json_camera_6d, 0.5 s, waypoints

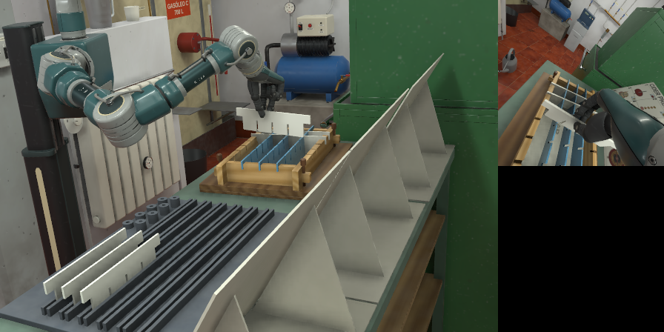R 38 -141 1510, 9 92 37, 56 -35 75, 0, tips 15 39 124, 24 53 125, 6 54 125, -10 43 56, -22 42 51. Base. Camera 551, -7 -94 -34
{"arm": {"position": [0.038, -0.141, 1.510], "rotation": [-0.827, -0.143, 0.544, 0.556, -0.355, 0.752], "gripper": 0.000, "thumb": [0.015, 0.039, 0.124], "index": [0.024, 0.053, 0.125], "middle": [0.006, 0.054, 0.125], "ring": [-0.010, 0.043, 0.056], "little": [-0.022, 0.042, 0.051]}, "base": [0.000, 0.000, 0.000]}

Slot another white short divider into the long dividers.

{"arm": {"position": [0.062, -0.143, 1.560], "rotation": [-0.924, -0.070, 0.376, 0.373, -0.383, 0.845], "gripper": 0.000, "thumb": [0.016, 0.052, 0.119], "index": [0.022, 0.047, 0.123], "middle": [0.005, 0.047, 0.122], "ring": [-0.010, 0.044, 0.056], "little": [-0.022, 0.042, 0.051]}, "base": [0.000, 0.000, 0.000]}
